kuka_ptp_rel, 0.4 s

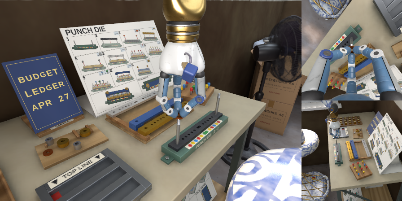R joints -49 16 -53 132 19 40 -34, 384 5 919, 0 -1 -100, 96 28 0, 7, tips 0 -11 145, 11 5 145, -10 6 145. Torso joints 518. Base. Camera 158 301 1126, 65 -61 -44, -69 -72 -2

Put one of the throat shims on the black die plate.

PTP_REL {A1 0.93, A2 0.81, A3 0.89, A4 0.48, A5 1.22, A6 -1.00, A7 -1.12}
GRIP(0.0)
